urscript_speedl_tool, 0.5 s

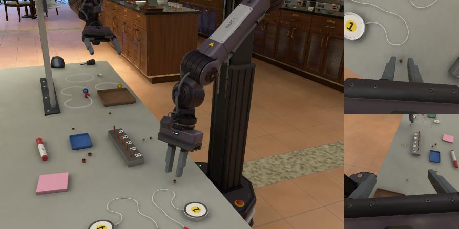R -259 299 1300, 44 58 -69, -79 -12 -61, 110. L 15 491 745, -15 97 -20, -80 0 60, 24. Camera 531, 1 40 92, 100 -2 0

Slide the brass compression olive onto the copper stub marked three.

speedl(in_tool([0.000, 0.000, 0.000, 0.00, 0.00, 0.00]), a=5) # right
rq_move(0) # right
speedl(in_tool([-0.003, -0.001, 0.004, 0.00, 0.00, 0.00]), a=5) # left
rq_move(199) # left
